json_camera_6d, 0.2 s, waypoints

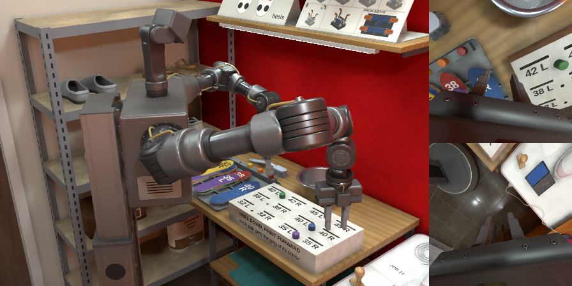R 320 214 1265, 3 92 39, 100 -6 6, 32. L 218 109 1944, 8 93 37, -6 37 -93, 44. Base. Camera 1722, -4 -92 -39
{"right": {"position": [0.320, 0.214, 1.265], "rotation": [-0.083, -0.383, 0.920, 0.996, -0.063, 0.064], "gripper": 0.032}, "left": {"position": [0.218, 0.109, 1.944], "rotation": [0.994, -0.054, -0.090, -0.064, 0.374, -0.925], "gripper": 0.044}, "base": [0.000, 0.000, 0.000]}

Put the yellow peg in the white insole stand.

{"right": {"position": [0.320, 0.214, 1.265], "rotation": [-0.083, -0.383, 0.920, 0.996, -0.063, 0.064], "gripper": 0.032}, "left": {"position": [0.205, 0.094, 1.994], "rotation": [0.999, -0.051, 0.002, 0.021, 0.370, -0.929], "gripper": 0.044}, "base": [0.000, 0.000, 0.000]}
